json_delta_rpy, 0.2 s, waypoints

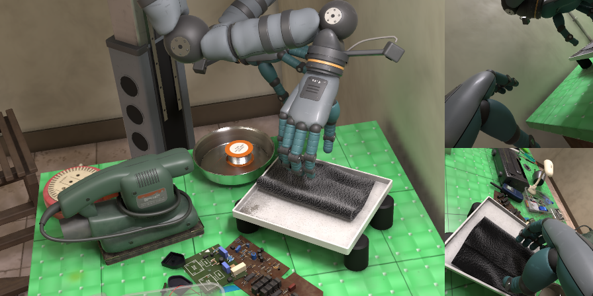R 453 -186 110, 1 -4 -100, 10 -99 4, 62, tips 15 8 124, 21 85 125, 4 85 125, -12 86 122, -28 88 109. L 287 31 70, 75 0 -66, -66 0 -75, 96, tips 15 12 123, 21 -106 124, 4 -106 125, -13 -107 122, -28 -104 102. Camera 965 -996 841, -53 61 -59, 79 60 -10

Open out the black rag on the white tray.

{"right": {"position": {"x": 1.0, "y": 0.1, "z": -3.5}, "rotation": {"roll": 0.0, "pitch": 0.0, "yaw": 0.1}, "grip": 0.57, "thumb": {"thumb_x": 0.0, "thumb_y": 6.0, "thumb_z": 0.0}, "index": {"index_x": 0.0, "index_y": -6.0, "index_z": 0.0}, "middle": {"middle_x": 0.0, "middle_y": -5.0, "middle_z": 0.0}, "ring": {"ring_x": 0.0, "ring_y": -5.0, "ring_z": 0.0}, "little": {"little_x": 0.0, "little_y": -3.0, "little_z": 0.0}}, "left": {"position": {"x": 0.3, "y": -0.8, "z": 0.0}, "rotation": {"roll": 0.1, "pitch": 0.2, "yaw": 0.2}}}
